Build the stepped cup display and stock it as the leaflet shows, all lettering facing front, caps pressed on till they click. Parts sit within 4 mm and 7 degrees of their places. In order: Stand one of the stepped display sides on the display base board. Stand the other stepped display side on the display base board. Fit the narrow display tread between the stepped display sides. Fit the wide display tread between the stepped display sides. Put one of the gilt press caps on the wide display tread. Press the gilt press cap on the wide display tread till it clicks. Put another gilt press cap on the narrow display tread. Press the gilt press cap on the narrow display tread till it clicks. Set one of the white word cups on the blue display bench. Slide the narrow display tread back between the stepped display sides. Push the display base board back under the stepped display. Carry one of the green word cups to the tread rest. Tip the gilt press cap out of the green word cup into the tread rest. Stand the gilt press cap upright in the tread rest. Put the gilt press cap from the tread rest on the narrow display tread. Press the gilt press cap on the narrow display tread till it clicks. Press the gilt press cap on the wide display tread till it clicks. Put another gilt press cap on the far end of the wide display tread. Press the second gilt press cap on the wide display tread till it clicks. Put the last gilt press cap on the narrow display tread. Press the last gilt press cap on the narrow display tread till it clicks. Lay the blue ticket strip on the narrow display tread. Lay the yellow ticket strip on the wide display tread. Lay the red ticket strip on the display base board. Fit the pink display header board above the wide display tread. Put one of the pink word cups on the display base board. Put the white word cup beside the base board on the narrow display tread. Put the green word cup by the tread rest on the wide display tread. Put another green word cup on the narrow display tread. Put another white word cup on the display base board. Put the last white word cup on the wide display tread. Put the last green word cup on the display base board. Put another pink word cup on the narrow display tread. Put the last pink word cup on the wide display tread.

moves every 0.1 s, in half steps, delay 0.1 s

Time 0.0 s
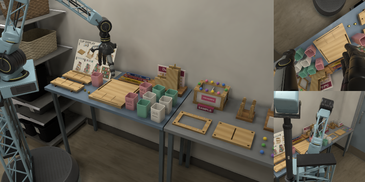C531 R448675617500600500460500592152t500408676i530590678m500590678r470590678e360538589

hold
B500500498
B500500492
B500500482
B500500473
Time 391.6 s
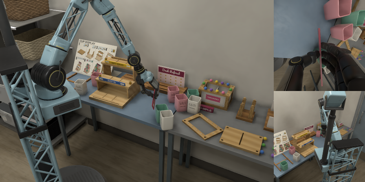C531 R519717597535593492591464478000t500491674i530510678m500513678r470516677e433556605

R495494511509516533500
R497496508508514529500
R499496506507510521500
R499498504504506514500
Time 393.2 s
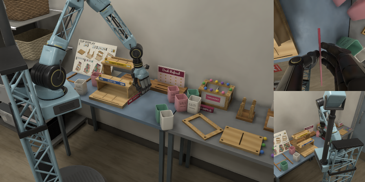C531 R499715604508599494572490431000t500490674i530510678m500513678r470516677e424555610

R440496516500538500500
R440496516500536500500
R440498516500536500500
R440498516500538500500
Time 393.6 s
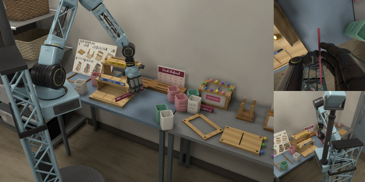C531 R486714607506600492550490414000t500489675i530509677m500512677r470515676e412553615

R440498516500538500500
R440498516500536500500
R440498516500536500500
R440502516500538500500
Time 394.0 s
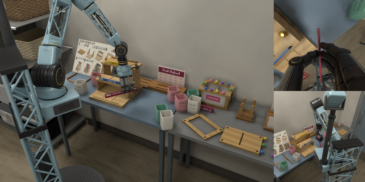C531 R474714611505600491525490404000t500489675i530509677m500512677r470515676e400553619

R442504516500538500500t500518491r500489496
R441506514500538500500
R439508514500538500500
R440514516500536500500
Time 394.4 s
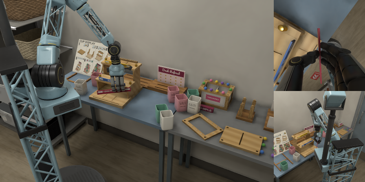C531 R461714614502600490497491400000t500489675i530509677m500512677r470515677e389554622

R443518514500536500500
R447526513500538500500
R449532513500538500500
R457542510500536500500
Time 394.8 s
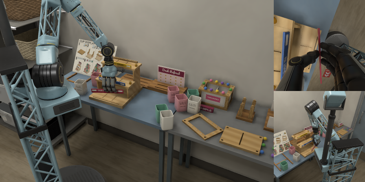C531 R449718617500600490470491405000t500489675i530509677m500512677r470515677e380557626

R469546508500534500500
R484544504500528500500e505536536
R494538503500520500500e512532529
R498532500502510502500e519524522
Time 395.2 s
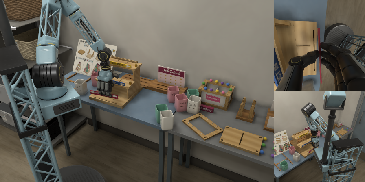C531 R442727619498599490448490415000t500489675i530509677m500512677r470515677e377564633

R500528498502504502500e521518517
R500522498e518512512
R500514500e511508507
R500508500e506504503
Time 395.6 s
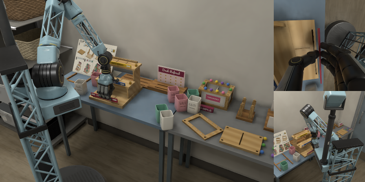C531 R442734619497599490444490418000t500489675i530509677m500512677r470515677e381569638

R500504500e504502501
Re502500500
R500500500
hold
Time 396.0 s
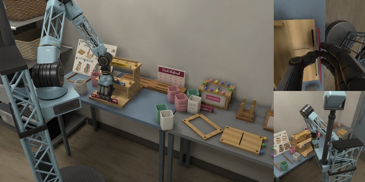C531 R441735619497599490444490418000t500489675i530509677m500512677r470515677e382569638

hold
R503504510501500506500
R509506521504500512500
R511508523506500513500
R510506517506500513500
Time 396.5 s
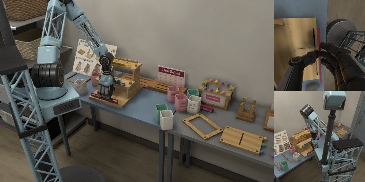C531 R442736621493599491444489418000t500489675i530509677m500512677r470515677e384571639

R505504507
R503506504503500504500
hold
R500504498
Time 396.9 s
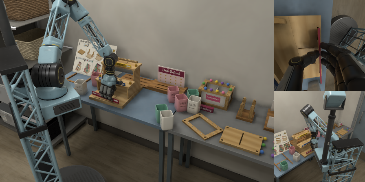C531 R443737624487599494445488417000t500489675i530509677m500512677r470515677e390572640

hold
hold
hold
R500502500
R500504500i500486493r500490497
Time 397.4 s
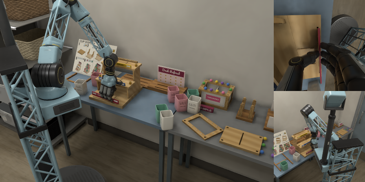C531 R443737624487599494445488417000t500489675i530509677m500512677r470515677e391572640

R500506500
R500508500
R500508500
R500508500
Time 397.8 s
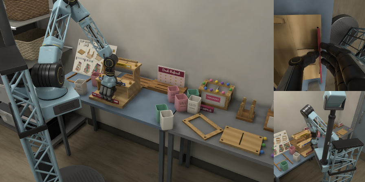C531 R443739624487599494445488417000t500489675i530509677m500512677r470515677e392573641

hold
hold
hold
R504502497500500498500
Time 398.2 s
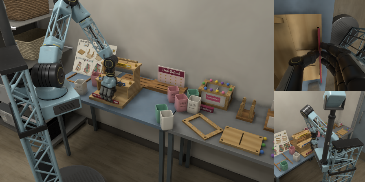C531 R443740624487599494445488417000t500489675i530509677m500512677r470515677e392574641

R506504497497500496500
R504508497497500494500
R500510500497500494500
R498512500497500494500
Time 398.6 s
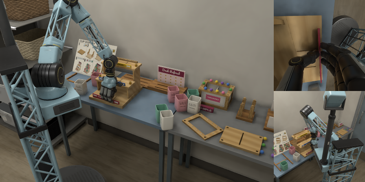C531 R444741624490599493445489418000t500489675i530509677m500512677r470515677e390575642

R498512500497500494500
hold
R498510500
Rt500521488i500489495m500489495r500490496
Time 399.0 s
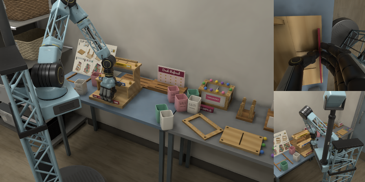C531 R444741624493599492444489418000t500490675i530509677m500512677r470515677e388575643

hold
Rt500516492i500492497m500491497r500492497
R498504500t500505498i500497499m500497499r500497499
R498498500t500499500i500499500m500499500r500500501
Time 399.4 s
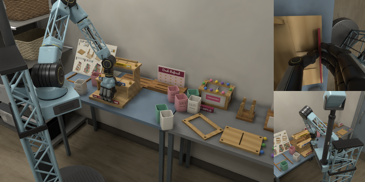C531 R444741624493599492444489418000t500490674i530509677m500512677r470515677e388575643

Rt500499500i500500499m500501500
R500498500t500499500i500501500r500501500
R500496500m500501500
R500494500t500497500i500503500m500503500r500503499
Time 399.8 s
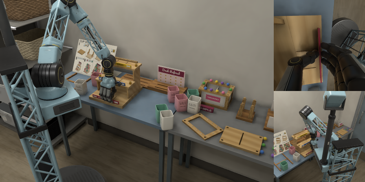C531 R443741624493599492444489418003t500487675i530511677m500514678r470517678e388575642

Rt500491500i500509500m500507500r500507500
Rt500489500i500509500
Rt500492501i500507501
Rt500493502m500501501r500501501
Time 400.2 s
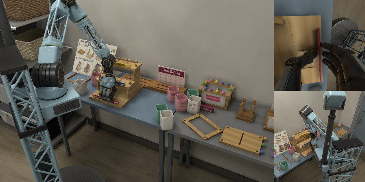C531 R443740624493599492444489418015t500481674i530519677m500520678r470523678e387574642

R500498500t500493502i500503501m500502501r500501501
R500480500t500492502m500502500
R500458500500498498500i500502500r500499500
R500452500500492498500t500498500
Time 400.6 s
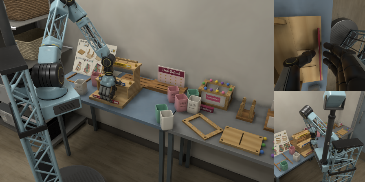C531 R443738624493599492444489418024t500474676i530522678m500522678r470524679e387573641

R500456500498484500500t500501500
R504450501498474500500
R506438503500466500500t500502500e467460464
R506432503500462500500e466458460
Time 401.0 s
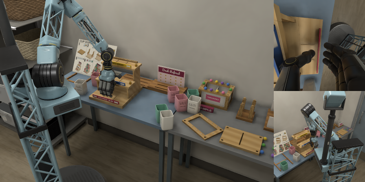C531 R444727624495599490456489411025t500474676i530522678m500523678r470523678e381566635

R511434505498462500500e472458457
R516434510498462500500e478460457
R519434509498460500500e482464456
R524436513498460500500e488466459
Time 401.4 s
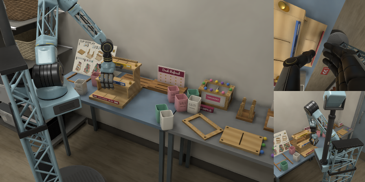C531 R447711626498599489487489401024t500475676i530522678m500523678r470523678e374554623

R530440514498460500500e495470462
R537442517500460500500e500474468
R539446519500462500500e506480471
R543450522500462500500
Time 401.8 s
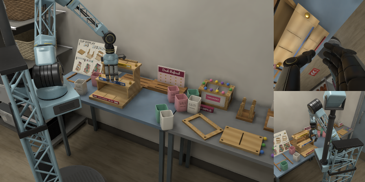C531 R453700628501599489512489401024t500475676i530522678m500523678r470523678e374549617

R547456522498460500500
R552462525498460500500
R554466525500462500500
R556472527500462500500
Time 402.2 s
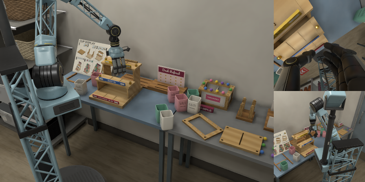C531 R463691633504599489540488409024t500475676i530522678m500523678r470523678e378546612

R558476526500460500500
R558480528500460500500
R561484530500462500500
R560488528502462498500
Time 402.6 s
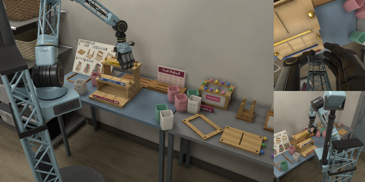C531 R475686639506599490564489424024t500475676i530522678m500523678r470523678e386546612

R562492528502462498500
R560494528502462500500
R563494530500460500500
R563496530500460500500
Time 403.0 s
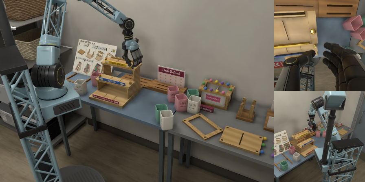C531 R490684646509599493585488448024t500475676i530522678m500523678r470523678e397549614

R563496530502462500500e544516510
R562498528502462500500
R562498528502460500500
R562496528502460500500
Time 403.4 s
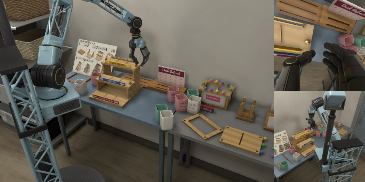C531 R502683652510599496595489471024t500475676i530522678m500523678r470523678e405552615

R562496528502462498500
R563498530502462498500
R561498530502462500500
R562498528500460500500
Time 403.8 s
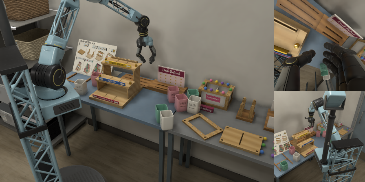C531 R515683658512599499599488499024t500475676i530522678m500523678r470523678e416555616

R564500527500460500500
R563502530502462500500
R562504528502462500500
R562504528502462500500
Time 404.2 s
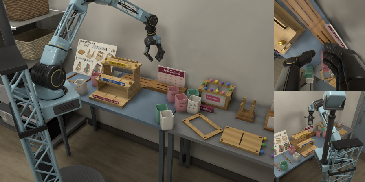C531 R528683665511599502595489528024t500475676i530522678m500523678r470523678e428561616

R562506528502460500500
R562512528502460500500e557540502
R562516528502462500500
R560520528502462500500
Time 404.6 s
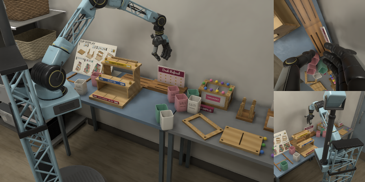C531 R541684671509599506584489554024t500475676i530522678m500523678r470523678e440569616

R558526526502462500500
R554536523502460498500
R545544520502462500500
R528546514502468500500
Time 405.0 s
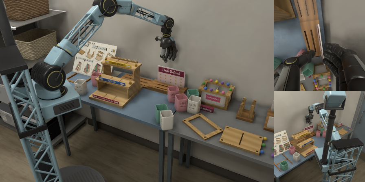C531 R554692677507599509562489577024t500475676i530522678m500523678r470523678e456584616

R517544506502474500500
R504540501502484498500
R502538500
R498526500
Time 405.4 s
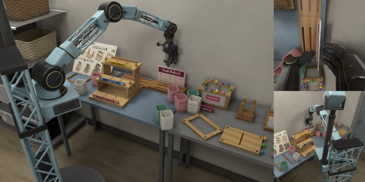C531 R556700678506599510552488585024t500475676i530522678m500523678r470523678e460588616

R498516500
hold
hold
R500500500
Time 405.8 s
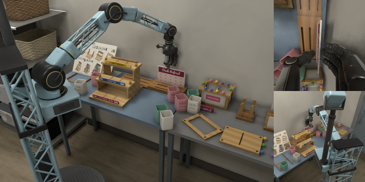C531 R556703678507599510552488585024t500475676i530522678m500523678r470523678e460589616

hold
R500504500t500502500i500498500m500499500r500497500
R499520504500498500500t500506500i500495500m500496500r500494500
R499536506
R499544506t500506500i500495500m500496500r500494500
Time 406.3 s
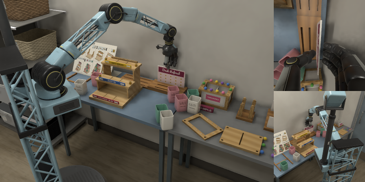C531 R556705678506599510551488585019t500478676i530520678m500521678r470519678e461590617

R501538504t500506500i500495500m500496500r500494500
R500524500t500506500i500495500m500496500r500494500
R500514498t500506500i500495500m500496501r500494500
Rt500506500i500495500m500496501r500494500
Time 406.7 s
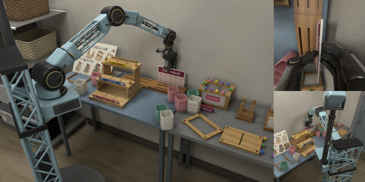C531 R556713679506599510551488585007t500485676i530513678m500516678r470512679e463595618

Rt500503500i500495500m500495500r500498500
R500500500t500500499i500499500m500494500r500499499
Rt500500499m500494499
Rt500508497i500496498m500497499r500494498
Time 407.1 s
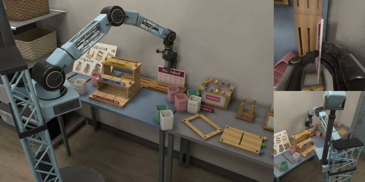C531 R556713679506599510551488585002t500485676i530511678m500510679r470511678e463595618

Rt500518492i500491496m500494496r500489496
R500496500t500527487i500486494m500490494r500486494
R500476500t500527486i500486494m500488494r500485494
R500454502t500525487
R496446503e486478498
